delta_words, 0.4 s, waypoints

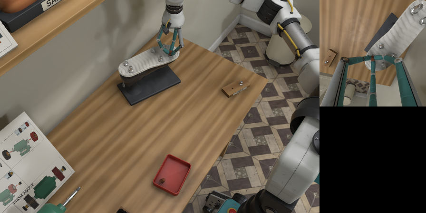R 71 882 912, 0 100 0, -64 0 77, 8, tips 0 -11 199, 9 5 199, -7 6 199. Base. Camera 1071, 2 81 58, 100 -3 0

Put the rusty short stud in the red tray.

R left 2 up 4 tipaway 0 close 8t500509497i488494495m513495495 B500500500
